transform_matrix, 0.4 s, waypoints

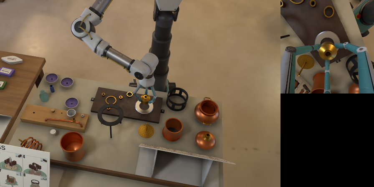R 392 -124 96, 0 1 -100, -30 95 0, 46, tips 0 -27 199, 26 15 199, -27 16 199. Base. Camera 1339 -270 1365, -61 7 -79, 5 100 6
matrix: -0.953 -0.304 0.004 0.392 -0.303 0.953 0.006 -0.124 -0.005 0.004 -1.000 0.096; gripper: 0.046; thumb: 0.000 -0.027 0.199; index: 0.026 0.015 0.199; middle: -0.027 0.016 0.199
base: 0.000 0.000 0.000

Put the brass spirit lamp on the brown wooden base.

matrix: -0.953 -0.304 0.003 0.393 -0.304 0.953 0.006 -0.125 -0.005 0.004 -1.000 0.052; gripper: 0.031; thumb: 0.000 -0.013 0.195; index: 0.002 0.004 0.192; middle: -0.003 0.004 0.192
